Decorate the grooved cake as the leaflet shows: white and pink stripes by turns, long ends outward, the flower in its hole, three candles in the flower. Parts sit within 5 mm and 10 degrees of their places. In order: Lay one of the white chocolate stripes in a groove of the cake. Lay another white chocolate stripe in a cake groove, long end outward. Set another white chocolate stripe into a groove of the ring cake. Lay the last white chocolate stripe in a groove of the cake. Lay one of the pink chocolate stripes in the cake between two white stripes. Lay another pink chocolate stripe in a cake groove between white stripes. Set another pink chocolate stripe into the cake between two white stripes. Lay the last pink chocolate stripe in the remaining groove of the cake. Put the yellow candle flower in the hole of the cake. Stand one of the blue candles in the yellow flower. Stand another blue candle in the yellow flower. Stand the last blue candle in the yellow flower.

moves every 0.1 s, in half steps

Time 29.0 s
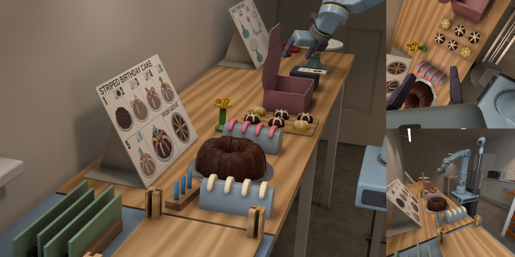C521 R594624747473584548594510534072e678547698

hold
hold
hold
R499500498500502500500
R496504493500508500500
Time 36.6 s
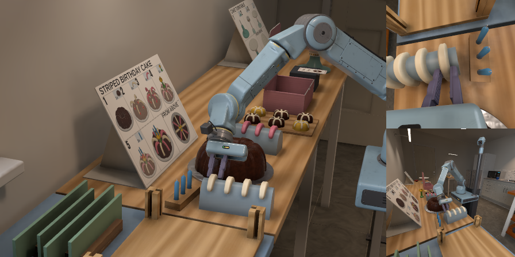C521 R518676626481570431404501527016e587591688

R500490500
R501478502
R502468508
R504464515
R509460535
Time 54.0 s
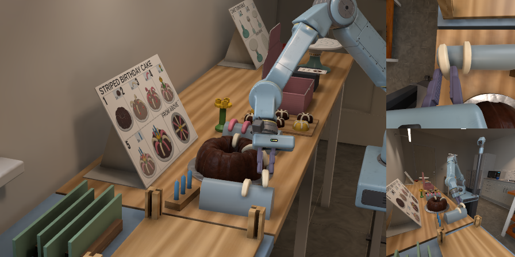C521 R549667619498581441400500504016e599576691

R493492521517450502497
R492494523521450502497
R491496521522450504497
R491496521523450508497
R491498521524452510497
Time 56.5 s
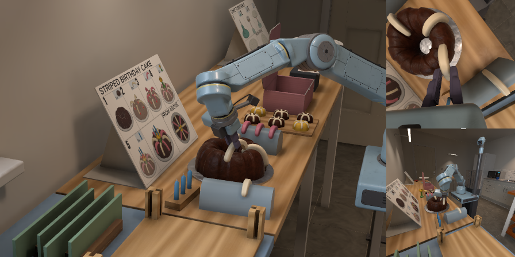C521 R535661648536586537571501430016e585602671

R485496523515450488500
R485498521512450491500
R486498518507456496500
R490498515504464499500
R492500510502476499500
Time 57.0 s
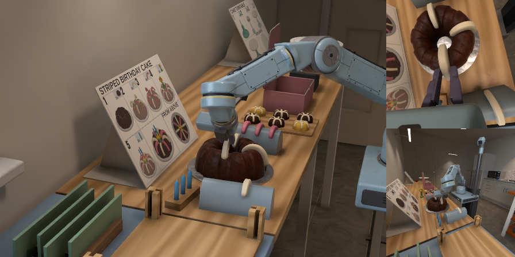C521 R531660653521579557594500465016e587601666

R493502506502484499497e500494508
R497504503500492500497
hold
hold
hold
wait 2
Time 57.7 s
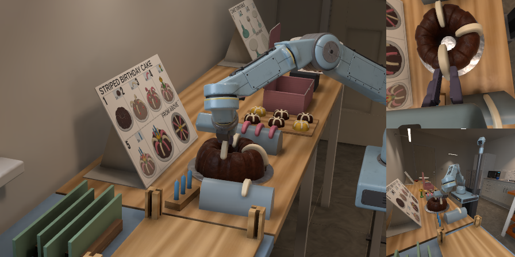C521 R530661654517579559596500472016e587600668

R500508500
R501520502
R501534504
R501540504
R501538504
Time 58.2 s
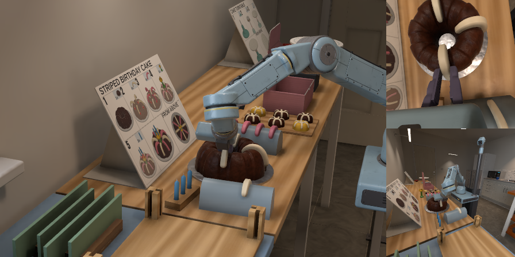C521 R530668655517579559596500472016e586602668

R501530504500502500500
R501520502
R501514502
hold
hold
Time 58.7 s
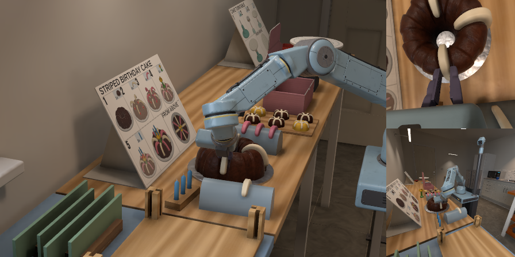C521 R531673655518579559596500471016e584604669

hold
R500500500502500499510
R500500500502500499507
hold
hold
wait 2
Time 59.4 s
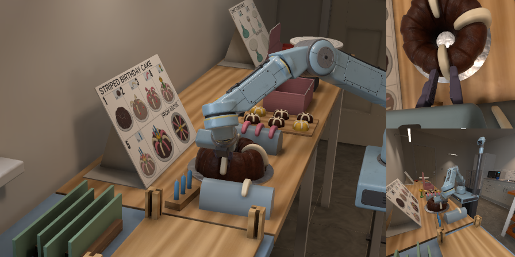C521 R531673655518578559596500471023e584604669

R502490499
R505482495
R514476474
R519478447500498500503
R526482420
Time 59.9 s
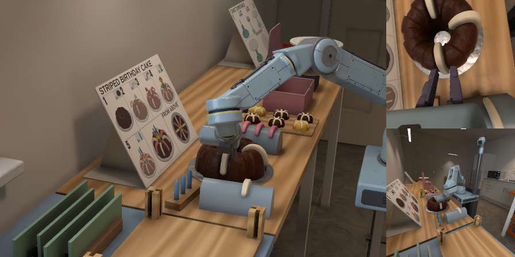C521 R533668649517579559596500472025e587603665

R534488406
R537492399
R535494401500498500500
R531500417
R524504437
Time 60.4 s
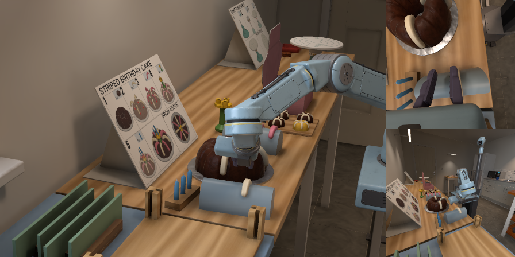C521 R542666624516579560596500473026e593610647

R515506465
R506506486
R501504498
hold
hold
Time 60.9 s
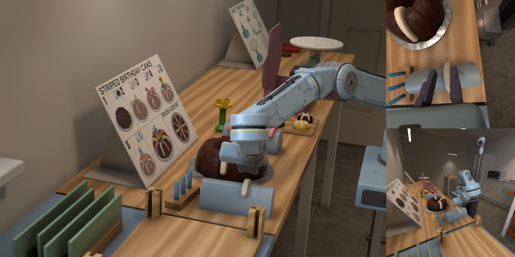C521 R544667619517578560596500473026e594613644

R501508502
R501516504
R502526508e490500515
R503532512
R499530511
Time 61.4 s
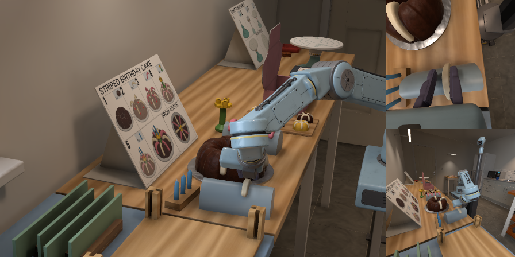C521 R545672621517578560596500473026e592613646

R500524506
R498518507
R497510505
R497504503
hold
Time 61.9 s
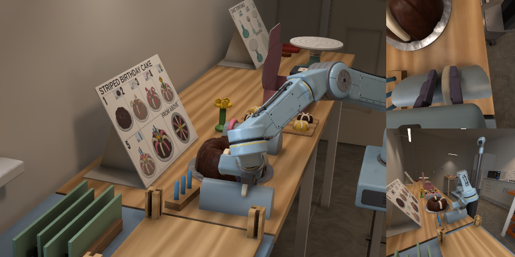C521 R544676622517579560596500473026e591614647

R500500500500500500487
hold
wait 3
R500500500500500500497
hold
hold
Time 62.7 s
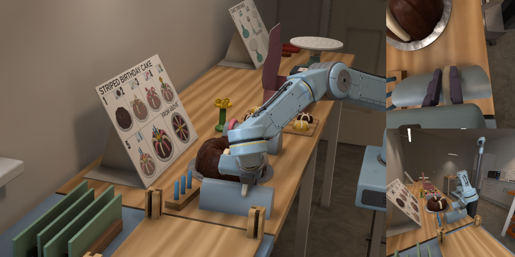C521 R544676622517579560596500473016e591614647

R501490502
R501480504
R500472506
R497470511500496500500
R487466528500482500500
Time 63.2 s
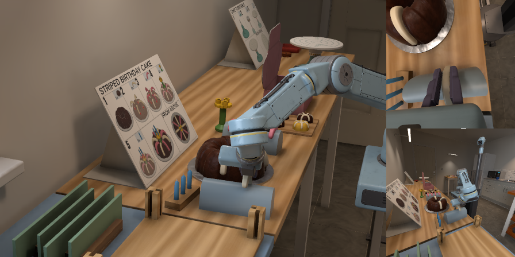C521 R544670624515578560597500476016e592610649

R477464546500470500500
R467468563498460501500
R460474573501452502500
R456478576501448502500e501440572
R456482574500446500500
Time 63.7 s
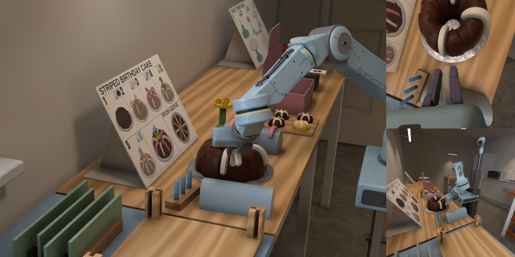C521 R534663643489579561598500518016e593594663

R456486574500448500500
R457488572500448500500
R457488572498448501500
R457488572498448501500
R457488572500448500500
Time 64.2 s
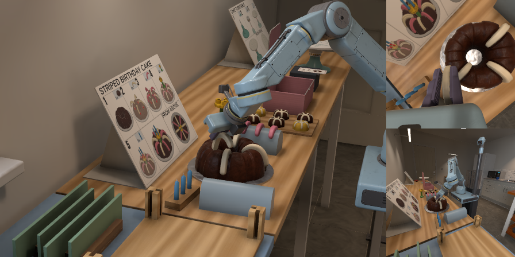C521 R522660663461579548578500563016e595582684

R457490570501448502500
R459492569499448502500e511478586
R461496569500448500500
R464502566500450500500
R470508556500456500500
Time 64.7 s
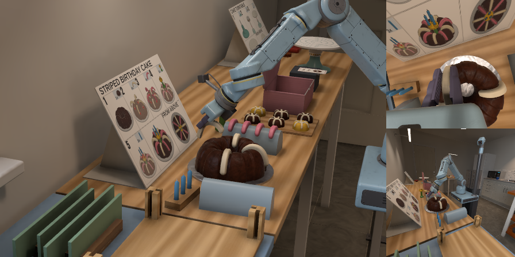C521 R511659681443579525540500592016e598576705

R479512539498470501500
R489516522498484501500
R496514509500492500500
R499510504
hold
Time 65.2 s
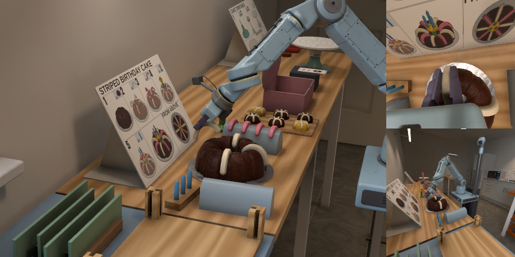C521 R509662686441579517529500596016e598577713

R500502500
hold
hold
R501510498500498500500
R503522497
R503534497500496500500
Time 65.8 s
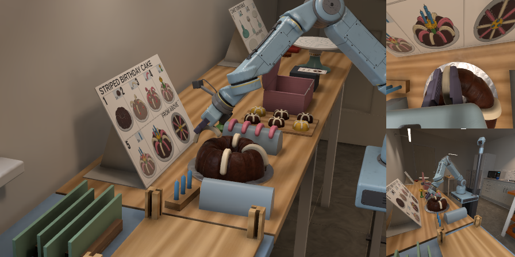C521 R510666685441579517527500596016e597578712

R503542497
R505540496
R505534496
R504522499
R502514499
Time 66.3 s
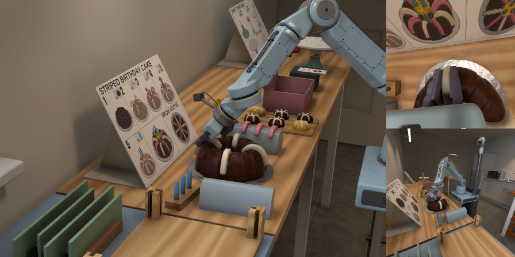C521 R511674684441579516526500596016e593582711

R500506500
R500502500
hold
hold
R500500500501500502510
R500500500501500502507e498502507
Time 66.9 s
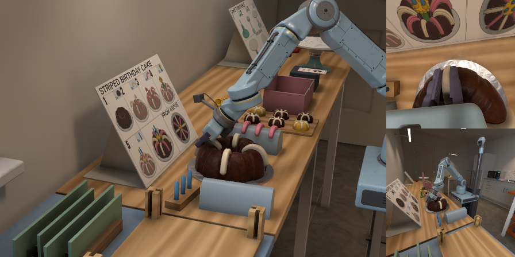C521 R511675685440578516527500596017e593582711

hold
hold
hold
hold
R501492504
R502484506
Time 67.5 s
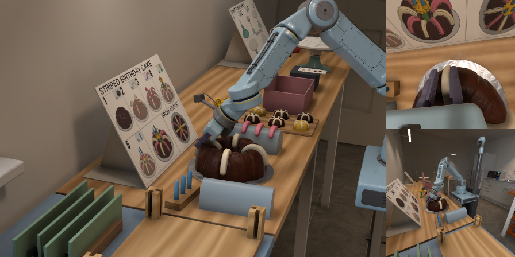C521 R511674685440578516526500596023e593582712

R506474507500496500500
R511466509500490500500
R526466526501476502500
R540472541501462502503
R549482551501454502500
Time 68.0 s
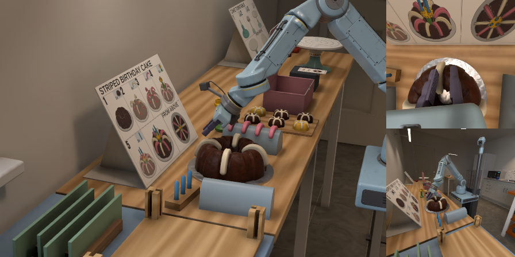C521 R516666690437578506509500600026e602574719

R553488552501450504500
R558494555499448504500
R561498556499448502500
R558498555499448502500
R558498553499448502500
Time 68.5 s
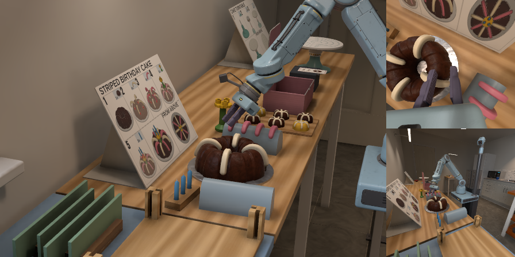C521 R532664705439575475462500593026e618569740

R558500555497448503500
R560500554497448503500
R561500556497448503500
R560500554499448502500
R558504555499450502500
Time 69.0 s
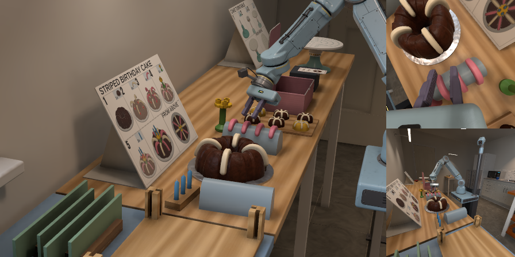C521 R548664719456573448423500564026e630571755

R555506549496454501500
R544508540498462501500
R531508529498472501500
R518508514498484501500
R508508508500492500500
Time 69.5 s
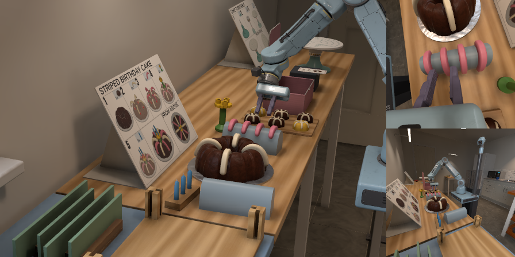C521 R558665729473571435408500538026e633574762

hold
hold
hold
R501506498499502498500
R500516494499504498500
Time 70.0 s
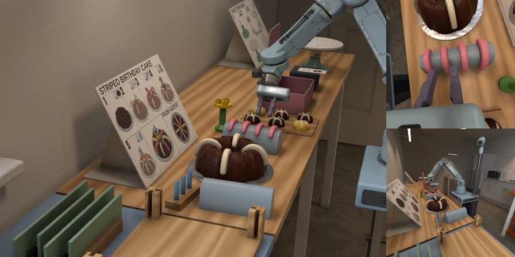C521 R559667728474572435407500538026e633575762

R499526490
R497532490
R499532490
R499526490
R502516493
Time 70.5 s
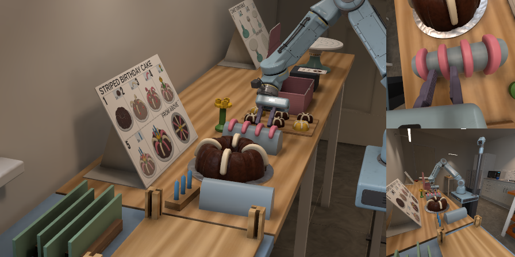C521 R559674726473572435408500539026e629579765

R501510498
R502504499
hold
hold
R500500500500500500487
hold
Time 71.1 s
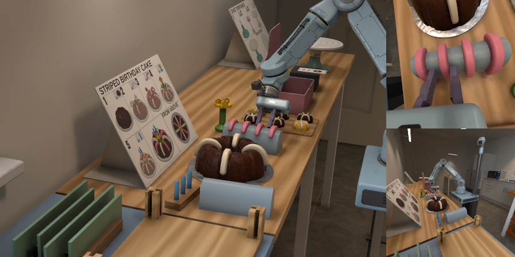C521 R559675726473572436408500539026e629580765

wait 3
R500500500500500500497
hold
hold
R500490500
R502480501
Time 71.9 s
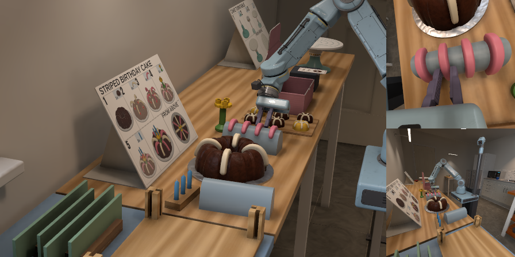C521 R559675726473572436408500539016e629579765

R502464501500502500500
R502454499500504500500
R499452488500510500500
R496456472500516500500
R493464452500524500500
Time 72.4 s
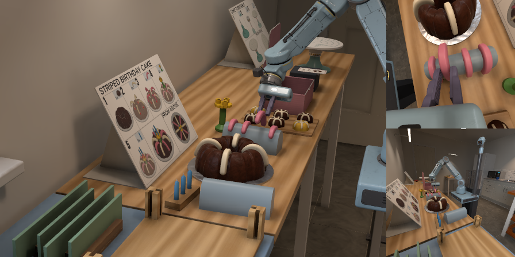C521 R559663723469572438411500545016e634570758

R491472436498532501500
R489484428498536501500
R489494428500536500500
R489498430500534500500
R491500436500532500500
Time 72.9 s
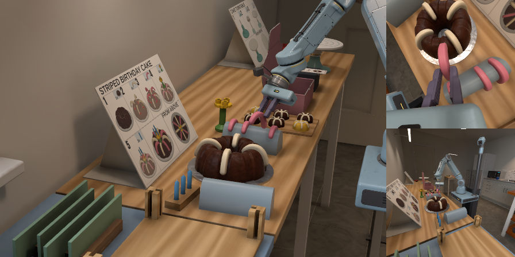C521 R556659704451572451430501571016e636566751

R491502444500530500500e480542549
R492504448500526500500e469552552
R494504454500524500500
R493504460500520500500
R495504474501514502500
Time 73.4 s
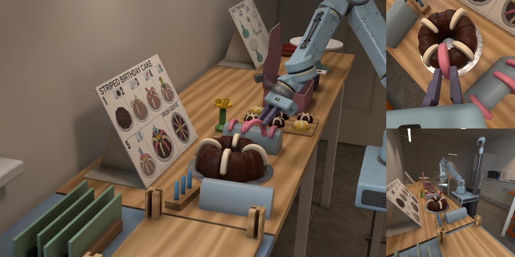C521 R554660691441572464449501586016e627576760

R498504486
R498502494498502501500
hold
R501500502
hold
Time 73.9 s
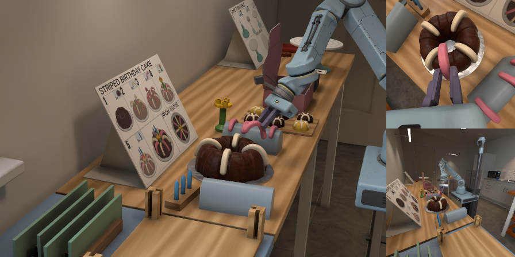C521 R554661689439572466452501587016e625578761

hold
hold
R498512499
R496524499
R494536500501500498500
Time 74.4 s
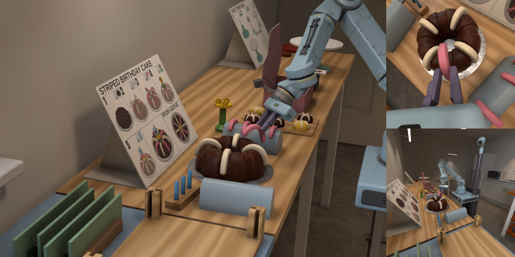C521 R553664689439572466451501587016e622581762

R496544499
R495542497
R495534497
R498522499
R498514501
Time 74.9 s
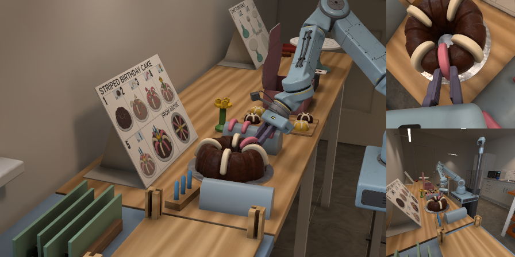C521 R552673688440572466452501588016e615590765

hold
R499502498
hold
hold
R500500500498500501510
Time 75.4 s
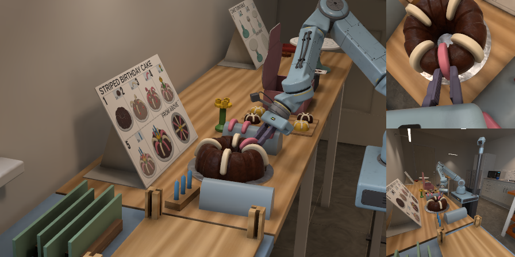C521 R552674688440572466452501588016e614591765

R500500500498500501507
hold
hold
hold
hold
R499492502
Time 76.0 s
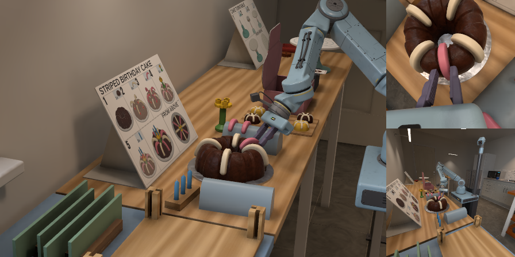C521 R552674688440572466452501587023e614591766

R498482507500498500500
R498476523502490499500
R496478540502484499503
R496484553500478500500
R497490559500474500500
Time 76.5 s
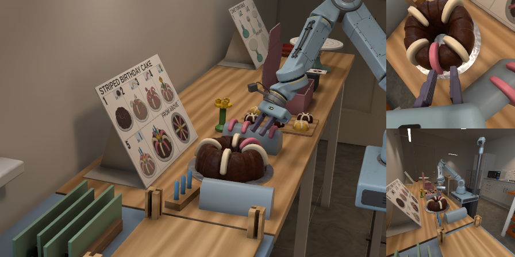C521 R551669696444572460442501582026e624582764

R496490561500474500500
R496490561498474501500
R495490566498470501500
R498490575501468502500
R497490580501466502500
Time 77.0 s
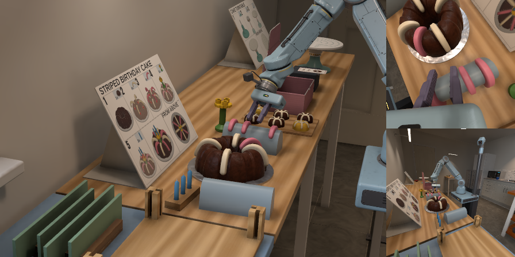C521 R550665717457572445421500561026e629571754

R498492585500464500500
R498498575501466498500
R497502559502472499500
R497506534500482500500
R498508517
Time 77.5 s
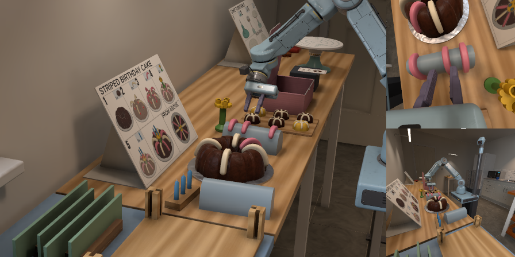C521 R549666733472572436408500540026e626576759

R499504502500498500500
hold
hold
R499508496
R498516494
R497526490
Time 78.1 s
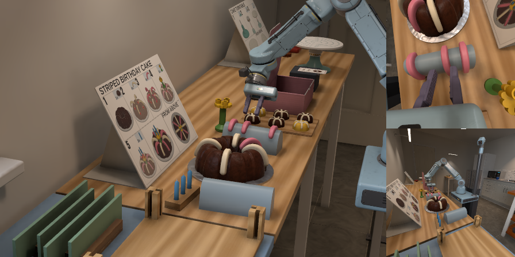C521 R549668732473572436408500539026e625578760

R497532488
R497532490
R500524494
R501516496
R503510495
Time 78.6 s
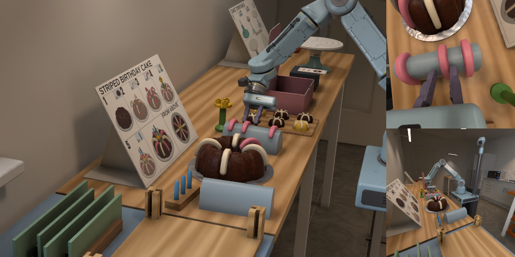C521 R549675730473572436408500539026e622581762

R501506498
hold
R500500500
R500498500500500500487
hold
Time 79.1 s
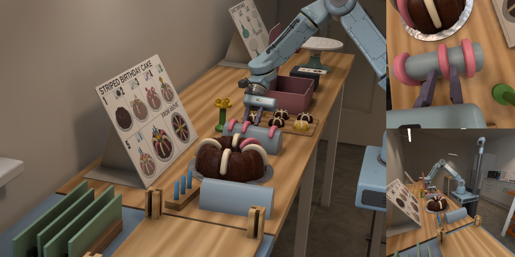C521 R549675730473572436408500540025e622582762

R500500500
hold
hold
R500500500500500500497
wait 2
R501490502
R501478502
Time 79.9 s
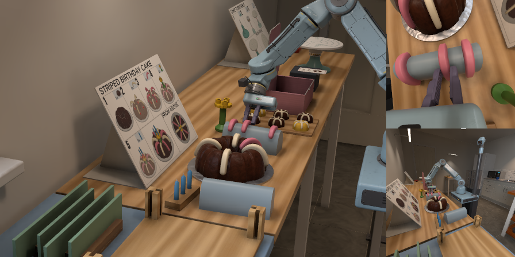C521 R549674730473572436408500540016e622581762

R502466501500502500500
R501458498500506500500
R500452484498518501500
R497452468498530501500
R495460452500542500500e533454462
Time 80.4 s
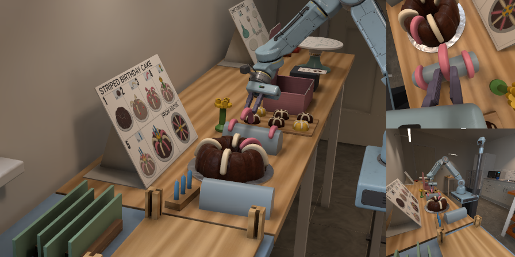C521 R549662725462572442416500555016e628572755

R494470441500550500500
R494480441500550500500
R495486445500548500500
R496492454500542500500
R498496461500534500500
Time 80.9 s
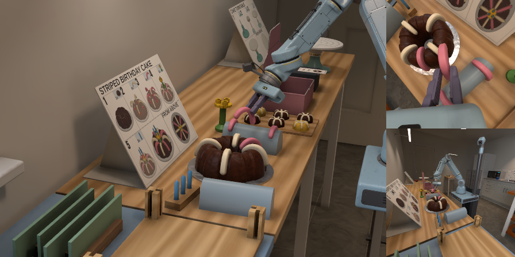C521 R547658710441572464448500585016e634566750

R499498465500530500500e496544563
R497498466500532500500e483544550
R494496456500538500500e466528513
R495496450500544500500e452508476
R497496443500550500500
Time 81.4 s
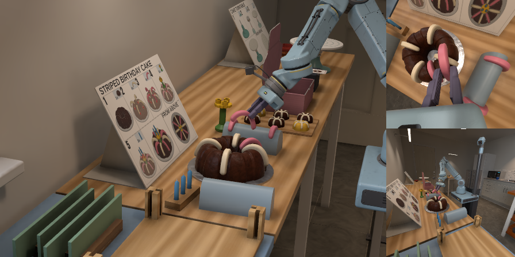C521 R547657698432572486481501598016e627574757

R498498440500554500500
R498498438500554500500
R498496438500554500500
R500496440500554500500e444496399
R500496440500552500500e447506403
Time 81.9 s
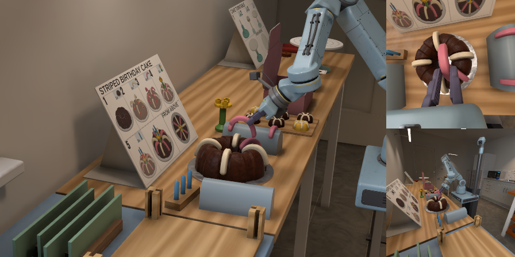C521 R546656681434572521531501595016e611571732

R500498440500552500500e448512402
R504500437502554499500e450516400
R504502437502554499500e454524401
R502504439500552500500e460528405
R503508441500550500500e464534412
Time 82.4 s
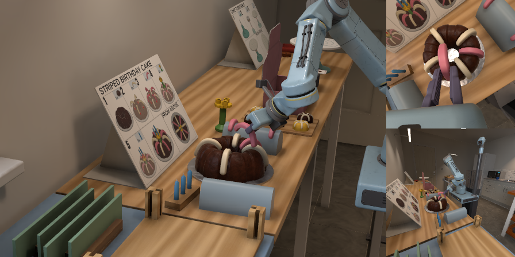C521 R547657665452572550573501569016e598576706

R503512443500548500500e465538418
R503518458500536500500
R502518477500522500500
R500516492500510500500
R499512496
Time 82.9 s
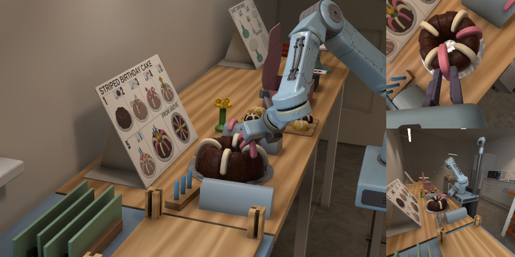C521 R547661657466572561587501549016e592584691

hold
R500502500500500500500
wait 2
R499508502
R497520505500502500500
R497534505
